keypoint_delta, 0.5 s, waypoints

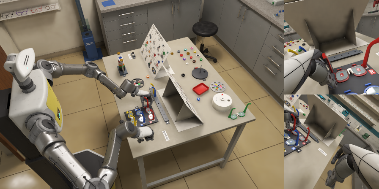R -53 1148 676, 0 100 0, 91 0 42, 12, tips 16 31 122, 18 71 123, 7 46 80, -11 43 71. L -39 1268 1030, 15 93 -35, -92 0 -39, 1, tips 18 -38 121, 21 -61 122, 7 -49 67, -11 -46 60. Base. Camera 1298, -5 74 67, 100 7 0

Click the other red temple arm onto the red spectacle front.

R501500500495500499503500502t500501500i500500500m500500500r500500500 L500500500490500497507500504t499508500i498492500m500501504r500501503 B500500500
